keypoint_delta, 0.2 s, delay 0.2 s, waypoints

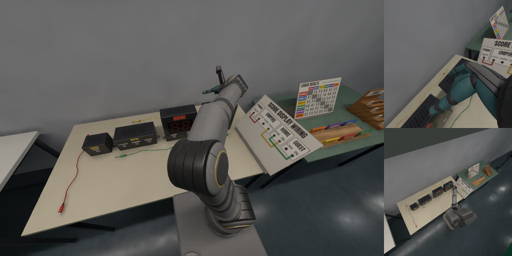R 95 361 548, -66 55 51, 73 33 60, 60, tips 12 -10 103, 13 88 104, 5 37 62. Base. Head -14 49. Camera 758, 0 76 66, 100 0 0

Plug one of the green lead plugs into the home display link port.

R370517514494510436451490468t500500500i500500500m500499500 B500500500 E505499
